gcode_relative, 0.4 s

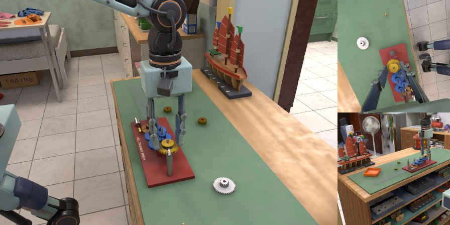R 501 -180 90, 0 -1 -100, -100 0 0, 42. Base. Camera 378 -682 465, 21 83 -51, 97 -26 -2

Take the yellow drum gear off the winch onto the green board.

G91 G1 X0.2 Y0.1 Z-0.6 A0.0 B0.0 C0.0 S19.1
